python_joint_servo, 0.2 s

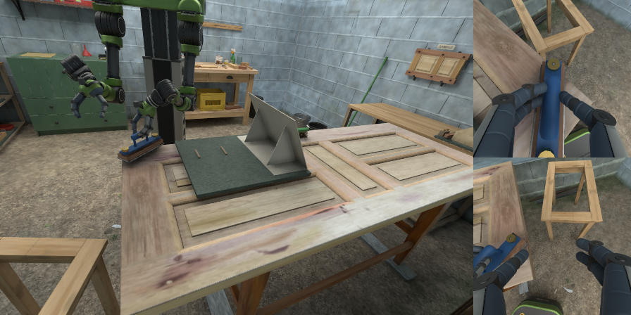R joints -2 11 121 47 -97 86, 598 -111 998, 63 13 -76, 21 -98 0, 73, tips 0 -46 146, 12 45 147, -12 45 147. L joints -4 9 112 50 -100 73, 580 78 921, 54 -24 -81, -43 -90 -2, 19, tips 0 18 144, 12 -16 146, -12 -19 146. Torso joints 584. Base. Camera 1484 500 1373, -86 4 -51, -2 99 10
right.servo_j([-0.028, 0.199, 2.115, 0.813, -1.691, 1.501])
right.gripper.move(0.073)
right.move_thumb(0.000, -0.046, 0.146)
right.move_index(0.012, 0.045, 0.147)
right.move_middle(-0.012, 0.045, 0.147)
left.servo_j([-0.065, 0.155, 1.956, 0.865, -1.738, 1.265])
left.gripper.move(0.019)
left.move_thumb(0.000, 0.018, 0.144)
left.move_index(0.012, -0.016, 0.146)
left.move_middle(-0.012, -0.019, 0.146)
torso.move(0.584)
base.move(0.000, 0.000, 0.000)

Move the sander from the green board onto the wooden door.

right.servo_j([-0.028, 0.198, 2.116, 0.814, -1.691, 1.501])
left.servo_j([-0.072, 0.172, 1.927, 0.885, -1.767, 1.227])
left.gripper.move(0.004)
left.move_thumb(0.000, -0.007, 0.133)
left.move_index(0.012, 0.001, 0.139)
left.move_middle(-0.012, 0.008, 0.131)
